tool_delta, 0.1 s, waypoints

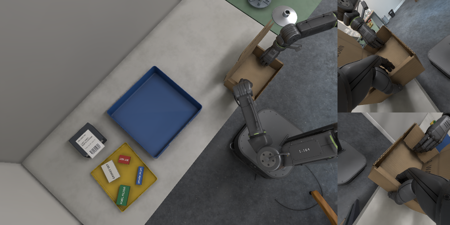R 535 1123 591, 18 95 24, -66 30 -69, 5, tips 13 31 102, 18 48 103, 3 50 103, -10 51 101, -23 52 91. L 378 1111 411, -8 100 -2, -63 -7 -77, 47, tips 13 -18 105, 17 -78 105, 4 -77 105, -10 -71 102, -23 -61 92. Base. Camera 1986, 1 96 26, 100 -1 0

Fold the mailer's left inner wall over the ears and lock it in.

R501501511501500500495t504527487i499489496m500498499r500499500l501500501 L499504509499501500496t500496500i500500500m500500500r500501501l500499500 B500500500
